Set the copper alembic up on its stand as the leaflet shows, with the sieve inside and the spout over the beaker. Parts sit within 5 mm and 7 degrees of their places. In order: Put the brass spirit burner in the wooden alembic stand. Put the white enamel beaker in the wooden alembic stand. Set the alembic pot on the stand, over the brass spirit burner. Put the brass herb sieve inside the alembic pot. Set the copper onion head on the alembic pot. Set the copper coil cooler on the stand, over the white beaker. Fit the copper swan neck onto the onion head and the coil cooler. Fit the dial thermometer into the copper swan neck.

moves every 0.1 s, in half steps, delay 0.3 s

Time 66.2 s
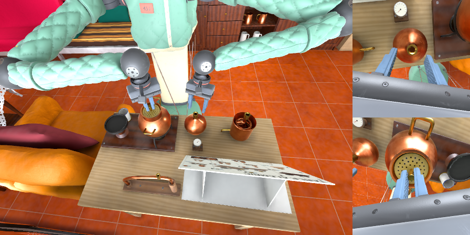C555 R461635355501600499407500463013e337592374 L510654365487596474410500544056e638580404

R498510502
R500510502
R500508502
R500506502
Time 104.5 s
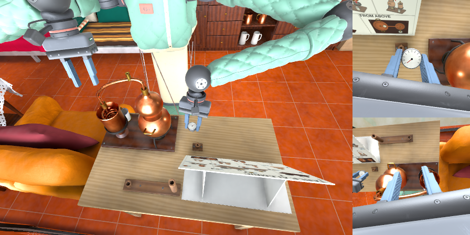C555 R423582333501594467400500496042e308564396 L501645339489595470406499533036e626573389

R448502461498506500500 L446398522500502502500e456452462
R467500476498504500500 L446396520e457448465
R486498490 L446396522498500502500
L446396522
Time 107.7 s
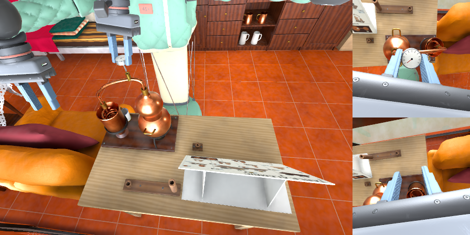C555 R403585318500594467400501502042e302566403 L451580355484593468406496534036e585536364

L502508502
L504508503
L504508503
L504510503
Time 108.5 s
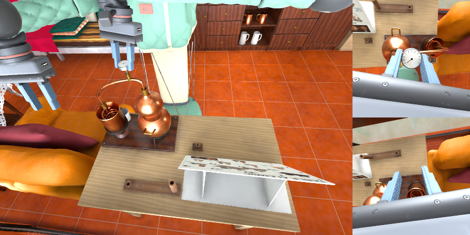C555 R403584319500594467400501502042e302566403 L451585355484593468406495534036e585539363

hold
L502498502
hold
hold
hold
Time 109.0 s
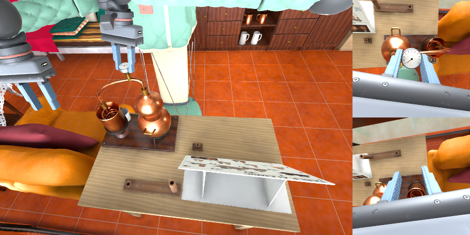C555 R403585318500594467400501502042e302566403 L451586355484593468406495534036e585540363

hold
L502498502500500500526
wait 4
L503496505
hold
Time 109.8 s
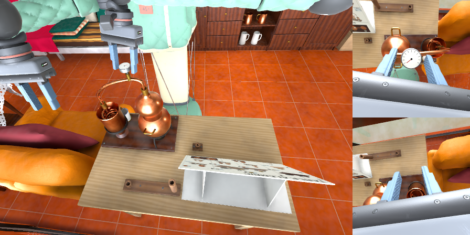C555 R403585318500594467400501502042e302566403 L451586355484593468406496534062e585540363

hold
hold
L502486502
L502472502
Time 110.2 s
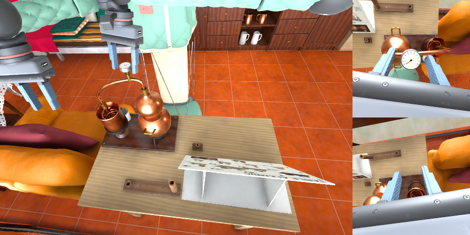C555 R403584319500594467400501502042e302566403 L451586355484593468406495534062e585540363

L504448503
L512432504500498500500
L541434509502496498500
L577452513503496496500
L603474515503496496500e584504546
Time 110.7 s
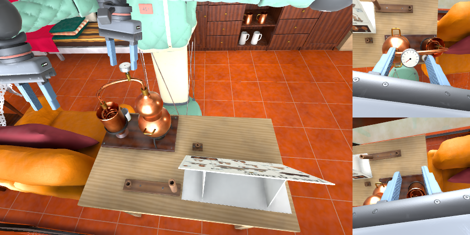C555 R403585318500594467400501502042e302566403 L451579355484593468406496534062e585536364

L611486516503496496500e591508553
L609492516505496497500
L607494515505496495500
L595494515503496494500
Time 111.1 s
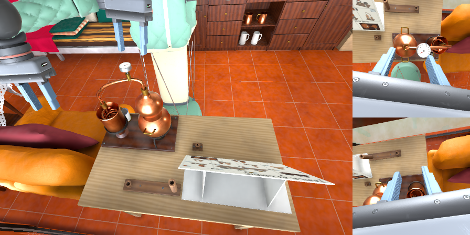C555 R404584319500594467400501502042e302566403 L467571357487594469405497531062e601534374

L583492514503496496500
L563494510
L541496507500498498500
L517498505
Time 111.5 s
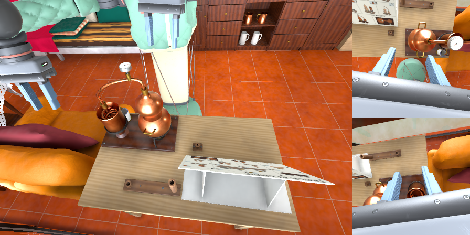C555 R404584319500594467400501502042e302566403 L487570360490595471404499528062e618537386

hold
hold
hold
hold
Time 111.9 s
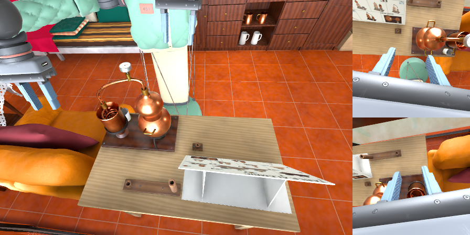C555 R404584319500594467400500502042e302566403 L495569361491595471404500527062e622538390

hold
L501496504
L501496504
Le498502498
hold
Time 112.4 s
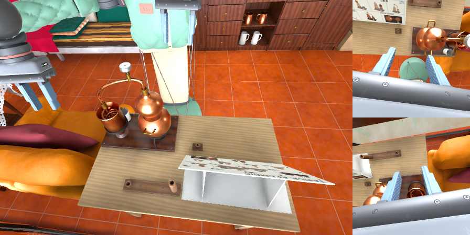C555 R404584319500594467400501502042e302566403 L494569361492595471404500527062e622538390

hold
hold
hold
hold
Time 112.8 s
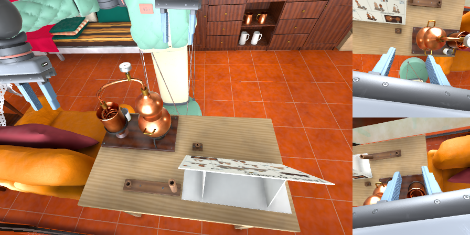C555 R404584318500594467400501502042e302566403 L494569361492595471404500527062e622538390

hold
hold
hold
hold
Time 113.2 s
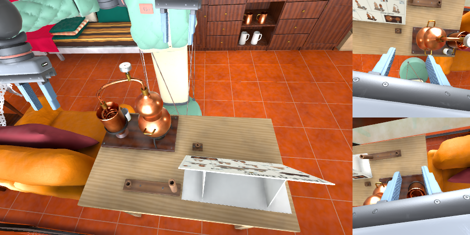C555 R404584318500594467400501502042e302566403 L494569361492595471404500527062e622538390

hold
hold
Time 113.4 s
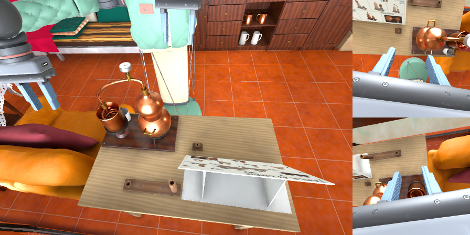C555 R404584318500594467400501502042e302566403 L494569361492595471404500527062e622538390

hold
hold
hold
hold
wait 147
done
